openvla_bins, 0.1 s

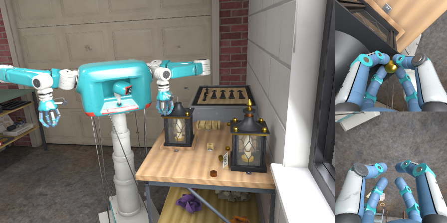R -574 63 1315, 6 95 30, -72 25 -65, 22, tips 0 -18 123, 18 0 124, 0 18 124, -17 0 123. L -12 7 1449, 7 95 30, -27 31 -91, 15, tips 0 12 122, 12 0 122, 0 -17 123, -16 0 123. Base. Camera 645, -6 -95 -30

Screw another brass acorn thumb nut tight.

128 128 128 128 128 128 45 128 128 128 128 128 128 128 128 128 128 128 128 128 128 128 131 168 140 1 128 128 128 128 128 128 128 128 128 128 128 128 128 128 128
